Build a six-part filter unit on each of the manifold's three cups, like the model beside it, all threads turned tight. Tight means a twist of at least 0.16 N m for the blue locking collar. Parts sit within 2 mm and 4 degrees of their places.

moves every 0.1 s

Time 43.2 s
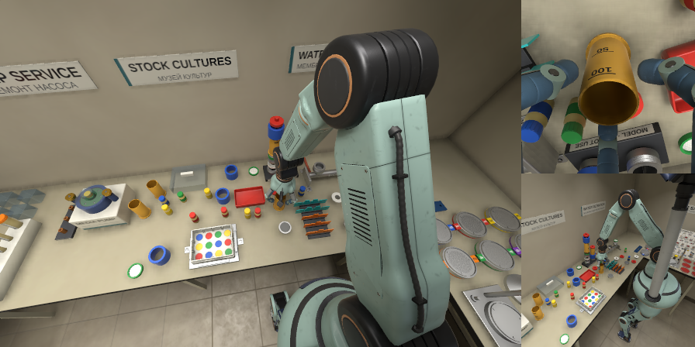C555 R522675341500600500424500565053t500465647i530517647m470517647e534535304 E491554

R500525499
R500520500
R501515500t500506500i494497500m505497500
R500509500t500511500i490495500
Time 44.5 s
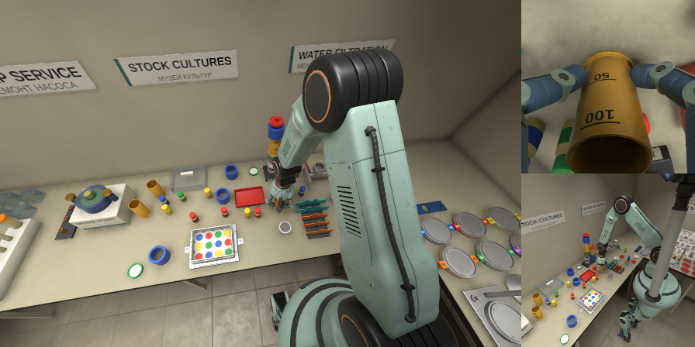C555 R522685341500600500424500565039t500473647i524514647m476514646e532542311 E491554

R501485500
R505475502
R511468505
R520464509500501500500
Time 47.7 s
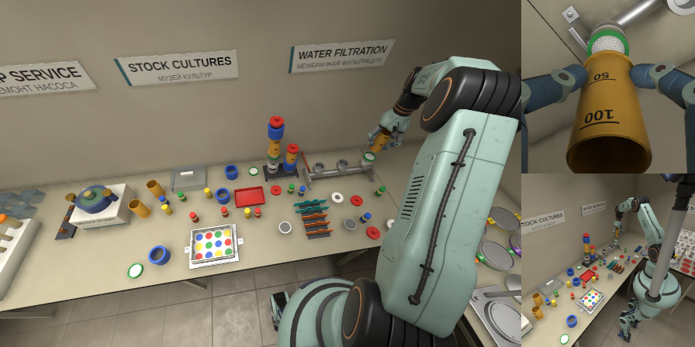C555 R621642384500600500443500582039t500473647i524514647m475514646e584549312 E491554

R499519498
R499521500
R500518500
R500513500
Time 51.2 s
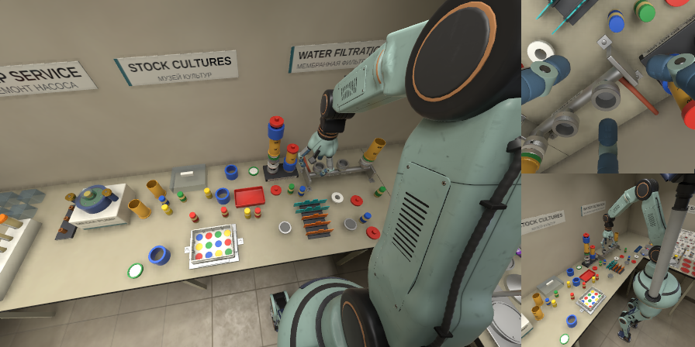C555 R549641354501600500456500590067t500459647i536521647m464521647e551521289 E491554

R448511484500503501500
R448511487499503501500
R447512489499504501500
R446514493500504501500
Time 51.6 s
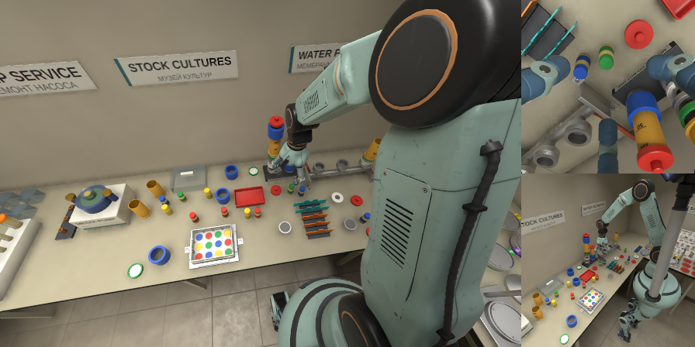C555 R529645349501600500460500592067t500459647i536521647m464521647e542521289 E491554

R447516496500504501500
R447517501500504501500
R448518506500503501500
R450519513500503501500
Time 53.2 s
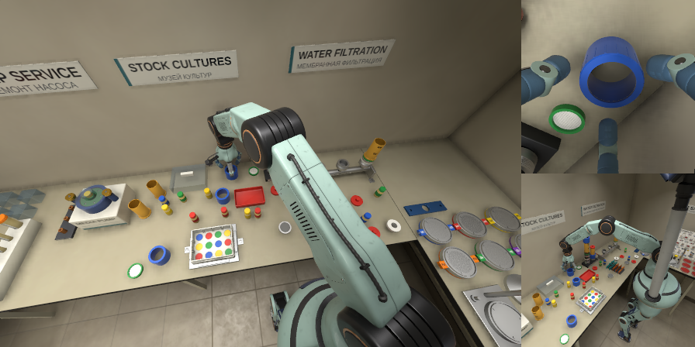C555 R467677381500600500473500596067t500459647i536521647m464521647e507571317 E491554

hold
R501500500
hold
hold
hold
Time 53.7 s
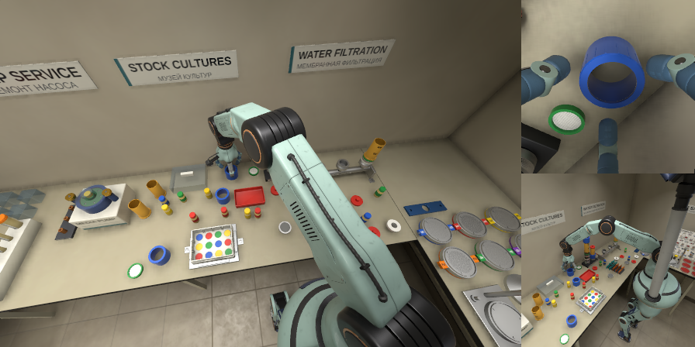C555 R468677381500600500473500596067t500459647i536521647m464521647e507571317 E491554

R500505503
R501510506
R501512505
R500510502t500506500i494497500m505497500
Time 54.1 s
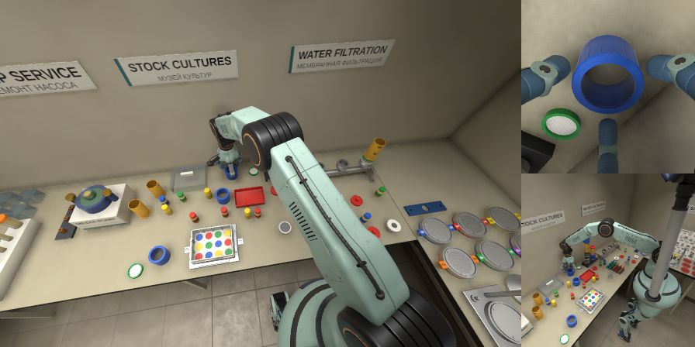C555 R468681382500600500473500596067t500459647i536521647m464521647e507574318 E491554

R500507500t500502499i497498499m503499499
R500503500t500506499i493496498m507496498
Rt500505500i495497500m504498500
R500501500t500504501m503498501
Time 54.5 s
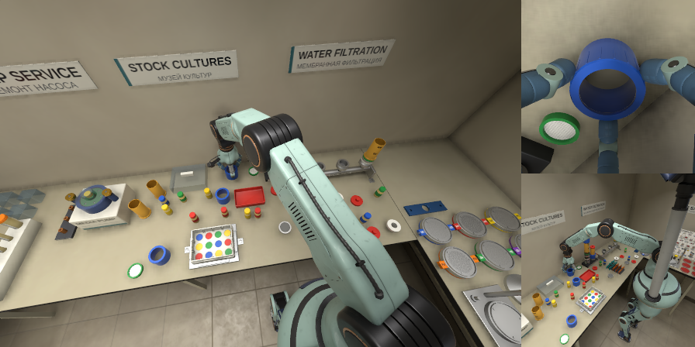C555 R468683383500600500473500596057t500464647i531518647m469518646e507576319 E491554

Rt500501500i498499500m501499500
Rt500503499i494496498m506496499
Rt500507497i490493496m510494496
Rt500508498m511494497
R500499500t500508498i490494497m510495497
R500492500
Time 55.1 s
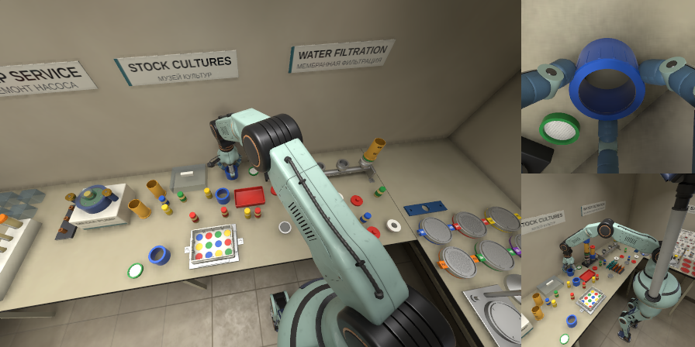C555 R468682383500600500473500596055t500464646i530517646m470517646e507576319 E491554

R502484499
R508476492500498500500
R516472483500496500500
R525471474500493500500
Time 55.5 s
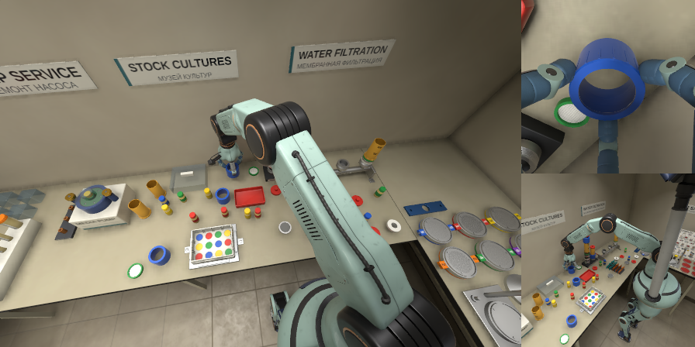C555 R470675380500600500471500596055t500464646i530517646m470517646e509565316 E491554

R532473467499490500500
R535477462499487499500
R536481461499484499500
R538482463499482499500
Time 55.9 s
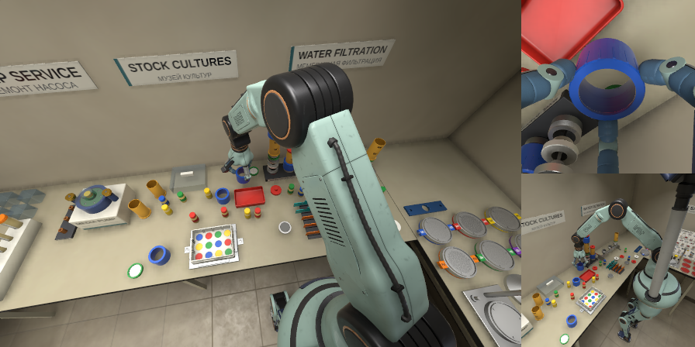C555 R483664366500600500456500590055t500464646i530517646m470517646e518544307 E491554

R540482467500481500500
R544481473500480500500
R547479480499479499500
R549478488499478499500
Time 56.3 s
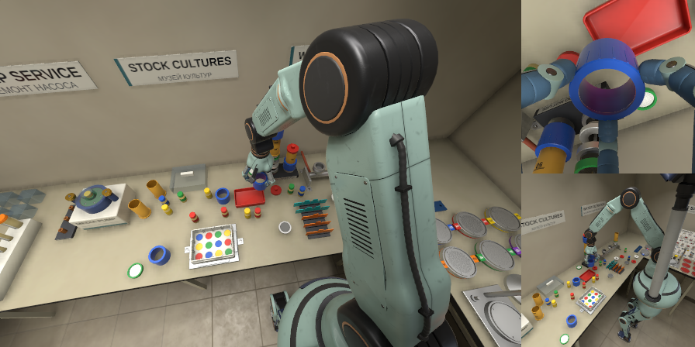C555 R504655351499600501429499570055t500464646i530517646m470517646e529530297 E491554

R550478495499476499500
R551478500500475499500
R550479504500476499500
R550478508500476499500
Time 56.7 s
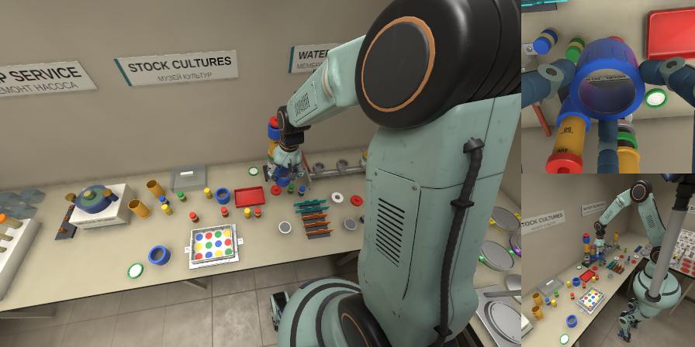C555 R526646350499600500409499541055t500464646i530517646m470517646e541522290 E491554

R550478511500475499500
R549479514500475499500
R549479516500475499500
R548479517500475499500
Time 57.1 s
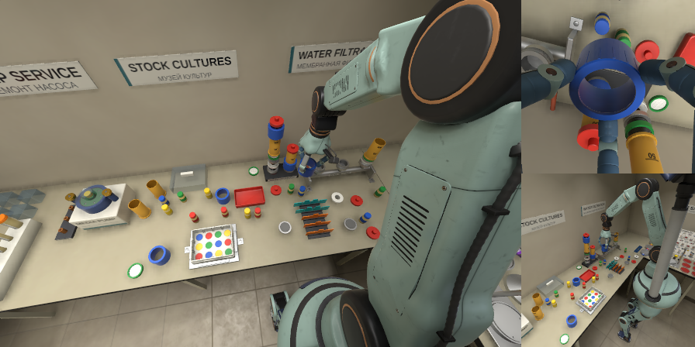C555 R547636355499600500400499504055t500464646i530517646m470517646e549520288 E491554

R548480518500475499500
R548480520500476499500
R547480521500477499500i491493497
R547480521500478499500
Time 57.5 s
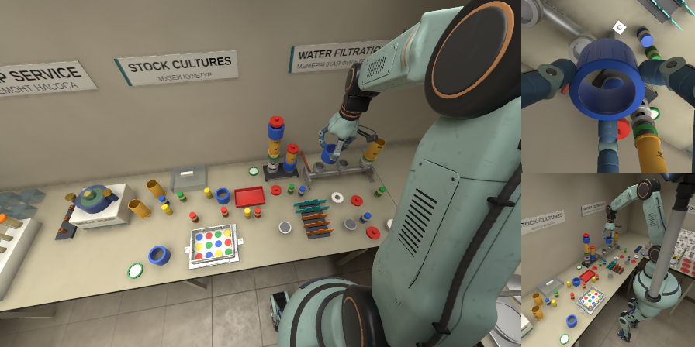C555 R568627364499600500405499469055t500464646i530517646m470517646e557521290 E491554

R547481521501479499500
R548482521501480499500
R549482521500481499500
R549484521500483500500
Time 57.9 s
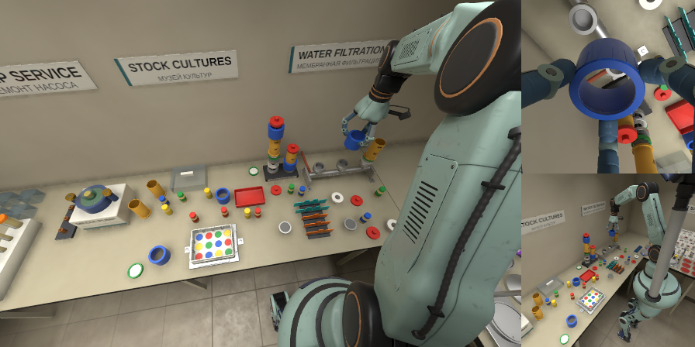C555 R589619372500600499419500442055t500464646i531517646m470517646e565526296 E491554

R548486521501485500500
R547488521501487499500
R543492519500490499500
R535500515500494499500
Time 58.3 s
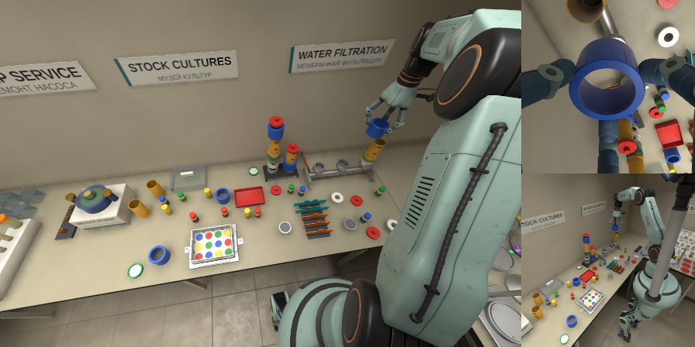C555 R607614380500600500431500428055t500464646i531517646m470517646e575535304 E491554

R527506512501496500500
R516508507
R507508503
hold
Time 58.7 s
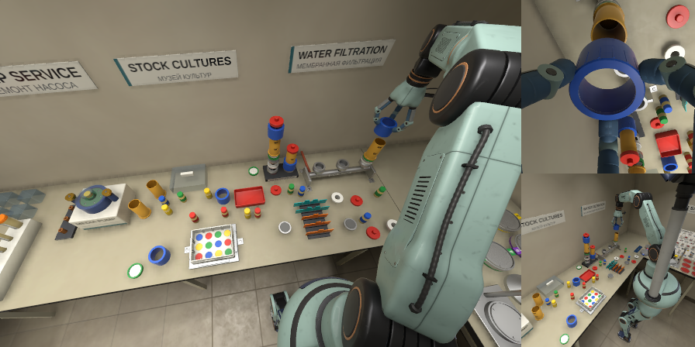C555 R617617384499600500434499425055t500464646i531517646m470517646e580541307 E491554

hold
hold
R504506499500500499500
R508513497
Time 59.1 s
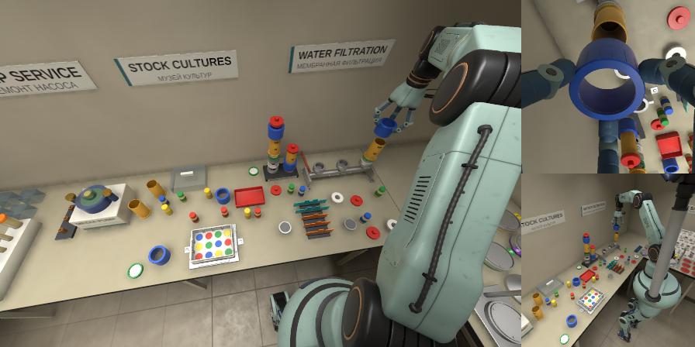C555 R618618384500600500434500425055t500464646i531517646m470517646e580541308 E491554

R508519497500500499500
R506523498i490494497m508494497
R503525499
R501526499
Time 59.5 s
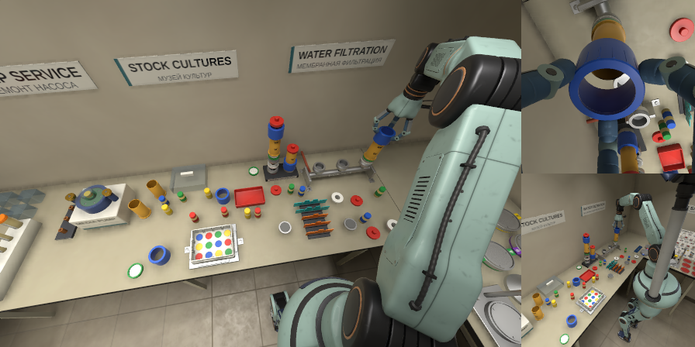C555 R621626383501600500434501425055t500464646i530517646m470517646e582544309 E491554

R500522500
R499518500
R499512500
R500508500
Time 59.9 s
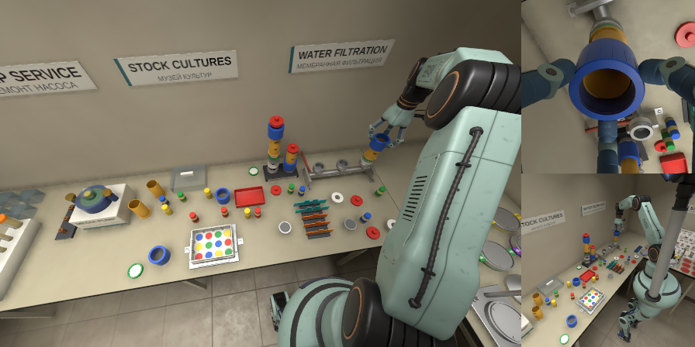C555 R621635383501600500434501425055t500464646i530517646m470517646e582546310 E491554

hold
R500501500
R500500500
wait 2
R500502499
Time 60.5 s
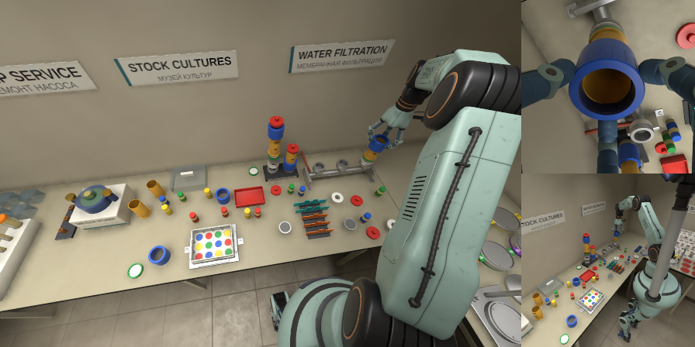C555 R621637383501600500434501425055t500464646i530517646m470517646e582546310 E491554

R501504499
R501505500
R501505500
R500506500
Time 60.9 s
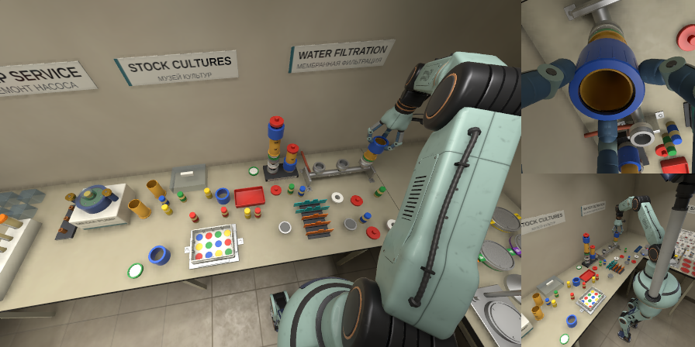C555 R621639383501600500434501425055t500464646i530517646m470517646e583547311 E491554

R500507500
R500509500
R500512500
R500516500
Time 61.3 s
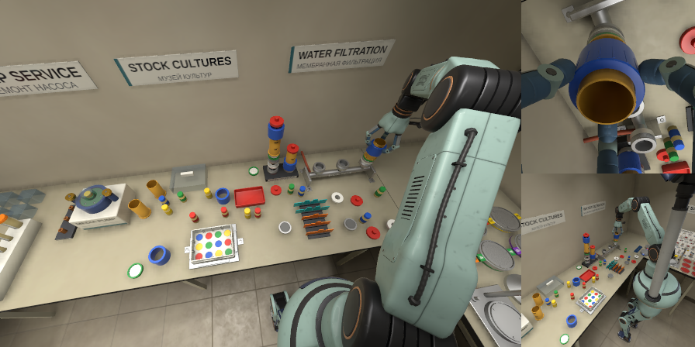C555 R621643383501600500434501425055t500464646i530517646m470517646e583548312 E491554

R500520500
R500519500
R500516500
R500513499i491494497m509496498
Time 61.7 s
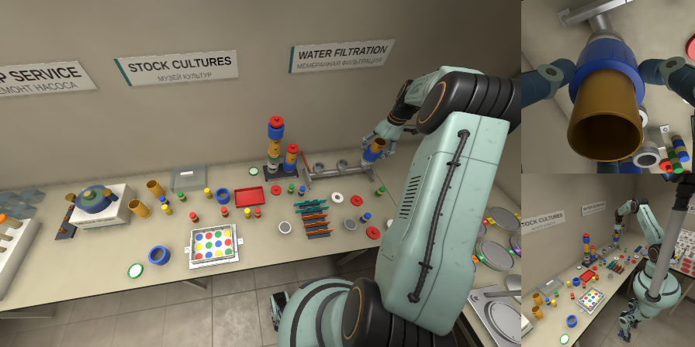C555 R621651383501600500434501425055t500464646i530517646m470517646e584551314 E491554

R500512499
R500511500
R500510500
R500509500
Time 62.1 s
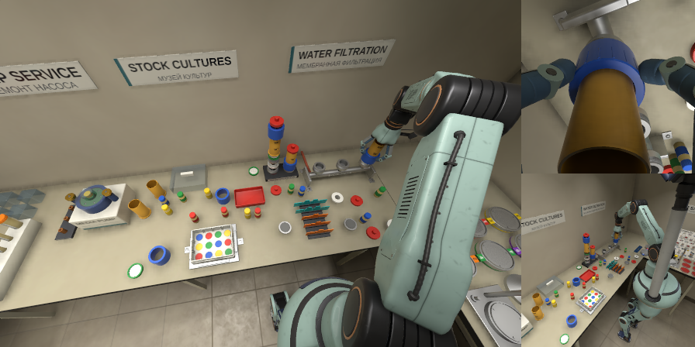C555 R621656383501600500434501425055t500464646i530517646m470517646e585553315 E491554

R500507499
R500506499
R500505500500501499500
hold
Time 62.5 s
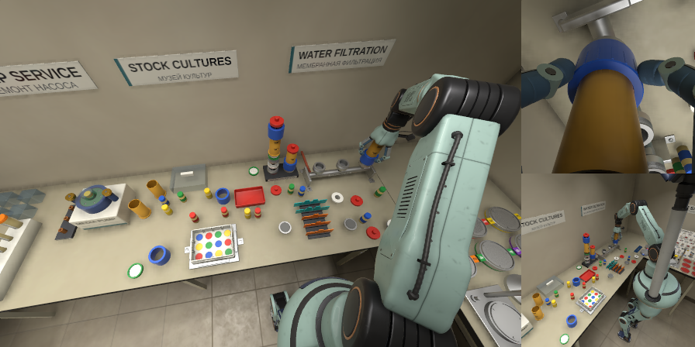C555 R621658383502600500434501425055t500463646i529517646m469517646e585554315 E491554

hold
hold
R501501499500500501500t500511497i491493497m512494496
R500501500500502502500t500516495i484489494m519491493
R500501500500515501500t500517495i483489494m520490493
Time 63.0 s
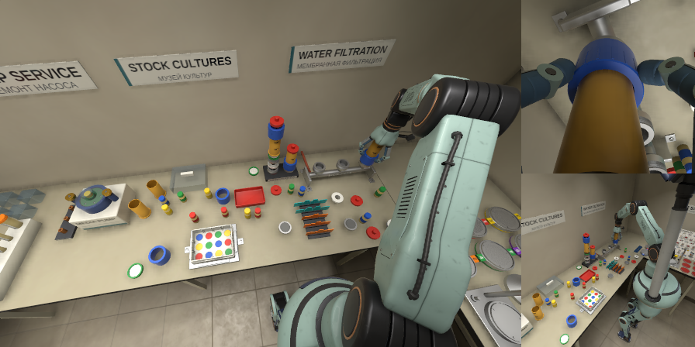C555 R621658384500600500433501426054t500463646i530516646m470517646e585555315 E491554

R500501499499531500500
R500501499499545500500
R501501499500554501500
R501501499500558501500
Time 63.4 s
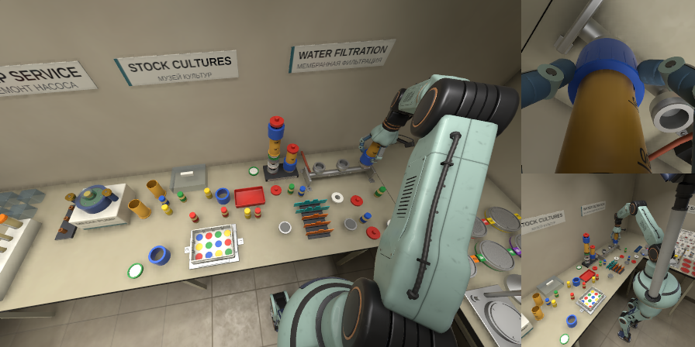C555 R621658384501600500406501467054t500464646i530516646m470517646e585555316 E491554

R501501499500560501500
R500501498500560500500
R500501498500560500500
R500501498500560501500
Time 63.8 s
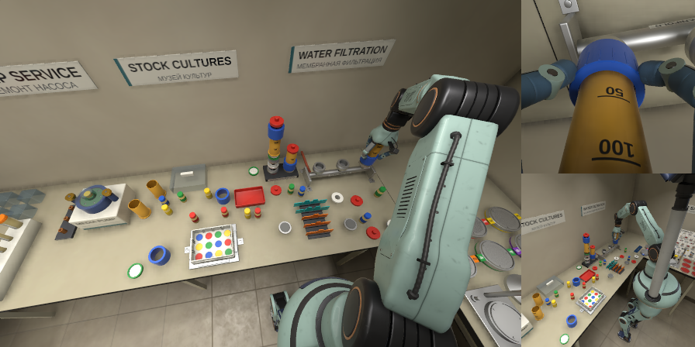C555 R621658384501600500421501561054t500465646i529517646m470517646e585555316 E491554

R501501498500559501500i483487493m520488492
R500501498500559501500
R500501498500559501500
R500501498500560501500
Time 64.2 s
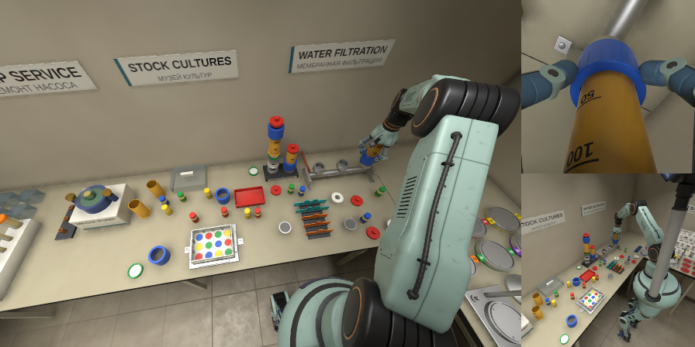C555 R621658384500600501496499600054t500466646i530518646m470518646e585555315 E491554

R500501498499560500500
R500500498499560500500
R499500498500560501500
R499501498500560501500m517486493
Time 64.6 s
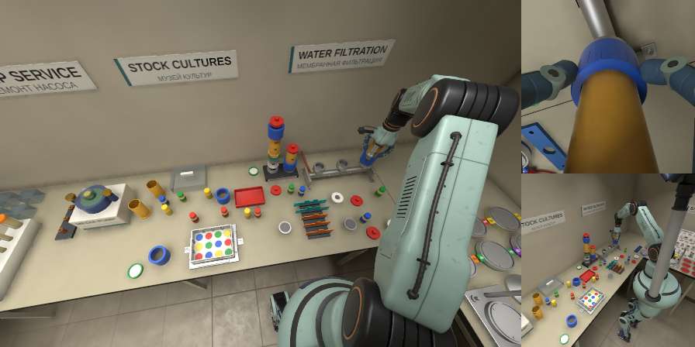C555 R621658384500600500575500566054t500466646i531518646m471519646e585555315 E491554

R500500499500559501500
R499500499500559500500
R499500499500559500500i480488492
R500500499500559501500
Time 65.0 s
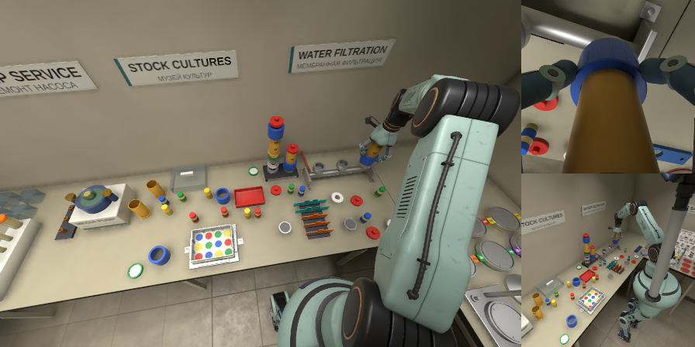C555 R621658384501600500600499496053t500465646i531517646m472518646e585555316 E491554

R500500499500559501500
R500500499499559501500
R499500499499560500500
R499500499500560500500
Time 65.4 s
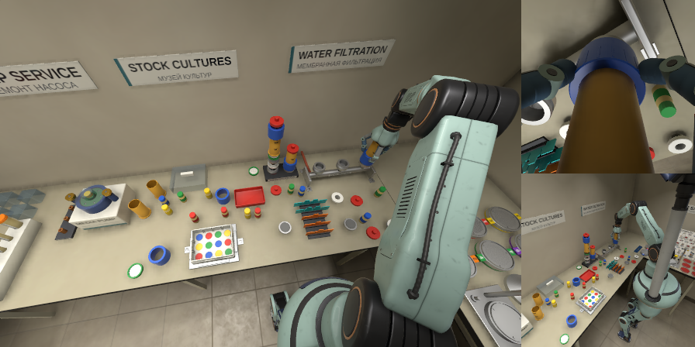C555 R621658384500600500561500421053t500464646i531516646m471517646e585556316 E491554

R500500499500558500500i480490493m516488493
R500500499500550501500
R500500499500539500500t500512497i485492496m513491496
R500500499500522500500t500504499i495497499m505497499
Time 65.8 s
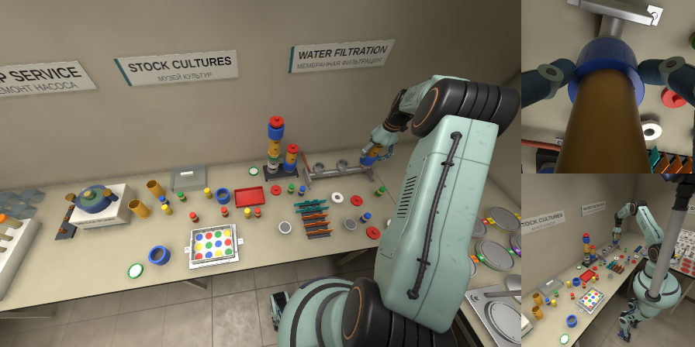C555 R621658383500600500480500402054t500463646i530516645m470516646e585555316 E491554

R500500500500508500500t500499500i502500500m500501500
Rt500497500i503502500m498502500
Ri503502500m498502500
hold
Rt500499500
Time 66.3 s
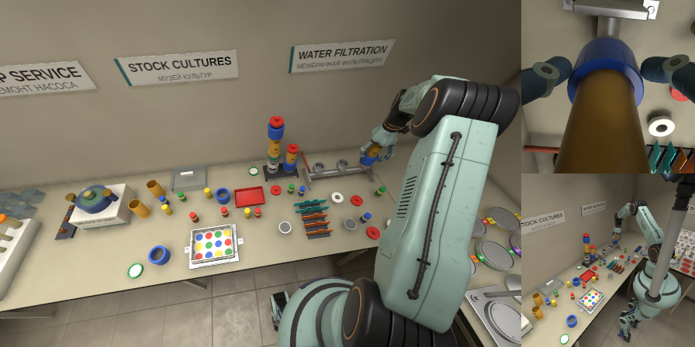C555 R621659383500600500473500404061t500460646i534518646m468518646e585555316 E491554

R500500500i501501500m498502500
Rm497502500
Ri501502500
Ri501502501
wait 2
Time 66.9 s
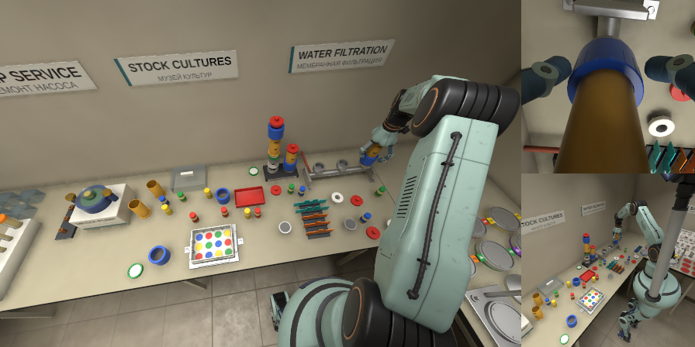C555 R621659383500600500473500404065t500460646i535520647m465520646e585555316 E491554

R500500500500482500500
R500500500500464500500
R500500500500452500500
R500500500500445500500
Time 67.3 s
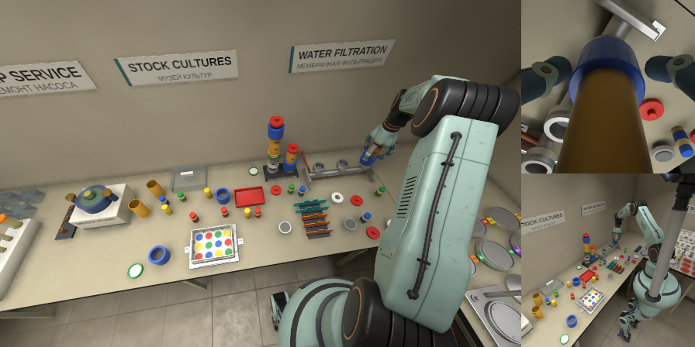C555 R621658384500600500529500404065t500460646i535520647m465520646e585555316 E491554

R500500500500442499500
R500500500500441499500
R500500500500442500500
R500500500500441500500
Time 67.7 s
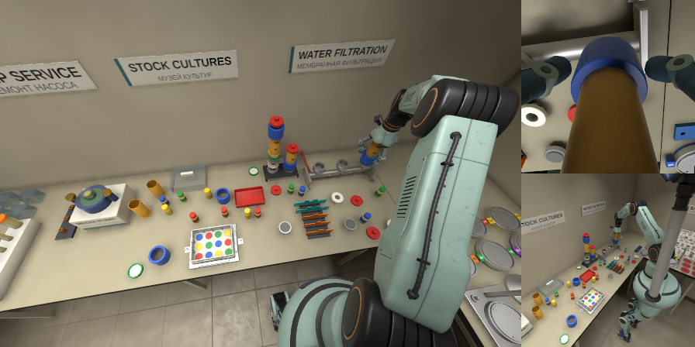C555 R621658384500600500592500461065t500460646i535520647m465520646e585555316 E491554

R500500500500442500500
R500500500500441500500
R500500500500441500500
R500500500500441499500
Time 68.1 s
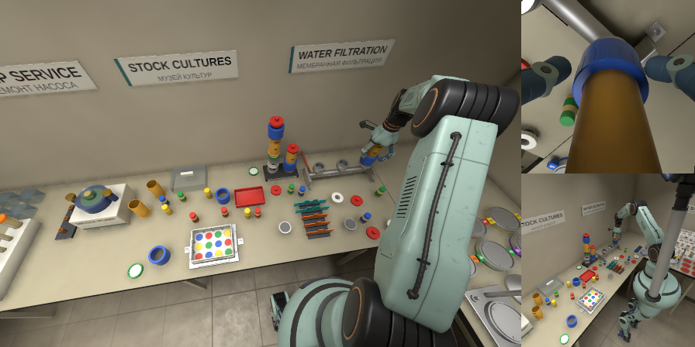C555 R621658384500600500589500546065t500460646i535520647m465520646e585555316 E491554

R500500500500442499500
R500500500500442500500
R500500500500441500500
R500500500500442500500
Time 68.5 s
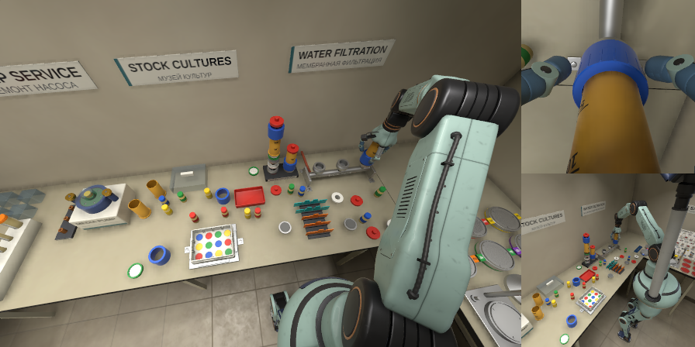C555 R621658383500600500521500598065t500460646i535520647m465520646e585555316 E491554

R500500500500442500500
R500500500500441499500
R500500500500441499500
R500500500500442500500t500505500i496497500m504498501
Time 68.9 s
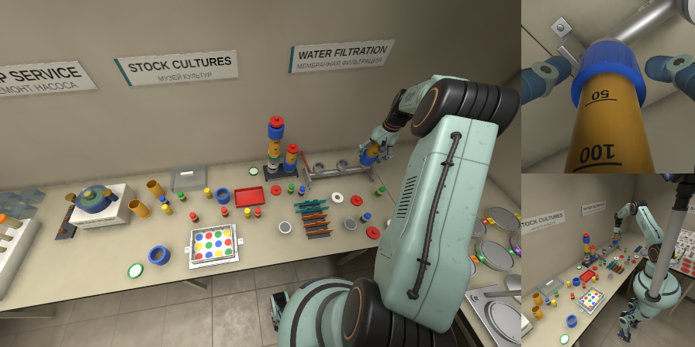C555 R621658384500600500447500585065t500460646i535520647m465520646e585555316 E491554

R500501500500448500500
R500500500500458500500t500505500i496497500m504498500
R500500500500475500500t500505500i495497500m500500499
R500500499500494500500t500500501i495498500m500501500
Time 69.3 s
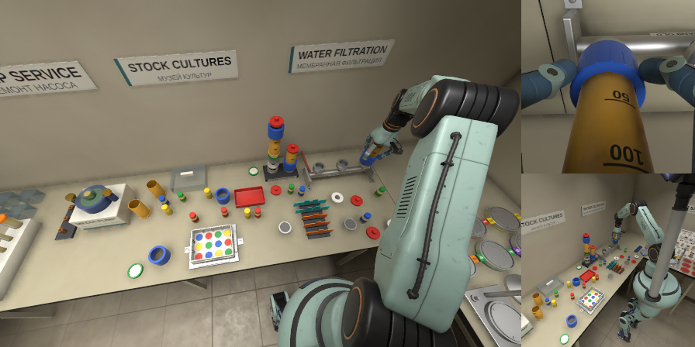C555 R621659384500600500408500538057t500465647i531517647m466519647e585556316 E491554

R500500499500517500500t500501500i498499500m503499500
R500500500500535500500t500505498i494496498m510495498
R500500501500548500500t500511497i488493496m515491496
R500500500500555500500t500513496i483492494m517489494
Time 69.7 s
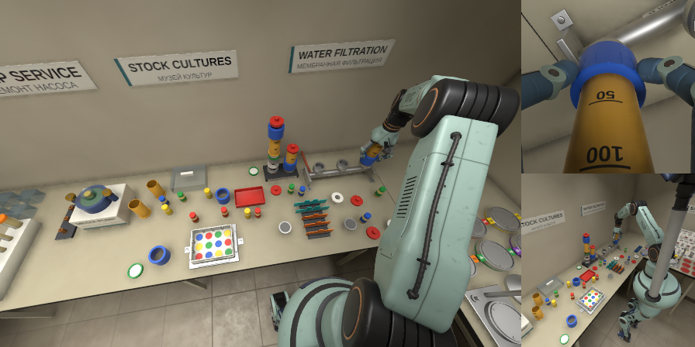C555 R621659383500600500434500575055t500466646i530516647m468519647e585555316 E491554

R500500500500558500500
R500500500500559500500
R501500500500558501500t500511497
R501500500500559501500
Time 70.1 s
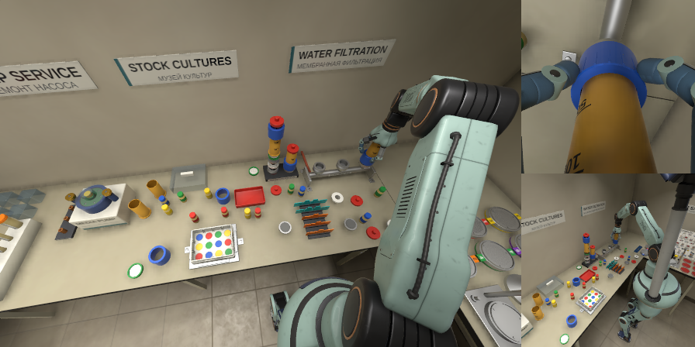C555 R621659384500600500526500597054t500467646i530516647m469519646e585555316 E491554

R501500499500560500500
R501500499500558500500
R501499498500558501500
R502499498500559501500
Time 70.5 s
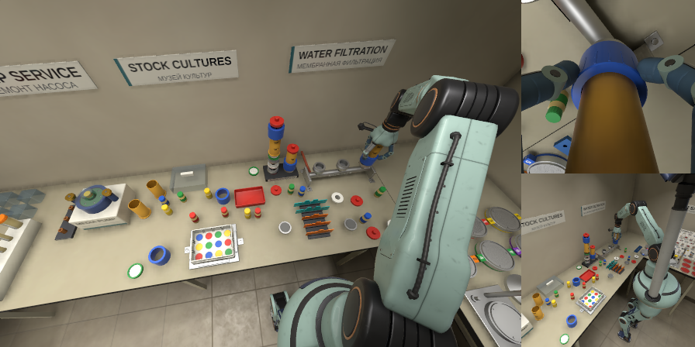C555 R621659384500600500591500541054t500467646i531516647m469520646e585555315 E491554

R501500498499559500500
R501500498499558500500i482495494m514489495
R501500497500559501500
R501499497500559501500
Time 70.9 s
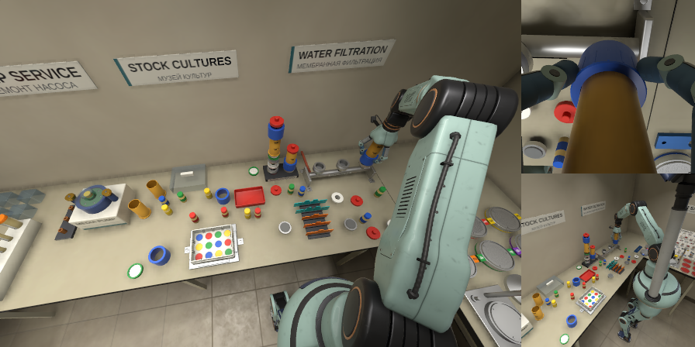C555 R621659384500600500590500457054t500466647i531515647m470519646e585556316 E491554

R500499497499559500500
R500500497499560500500i481495494m513490496
R499500497500559500500
R499499497500558501500
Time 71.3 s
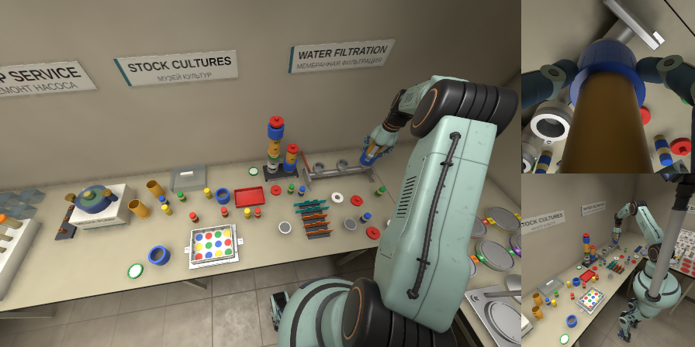C555 R621659384501600500535500406054t500465647i531515646m469518646e585556316 E491554

R499499497500553501500
R499500498499543500500t500509497i486496496m511493497
R498499498499526500500t500503499i496499499m504498499
Rt500499500i502501500m500501500
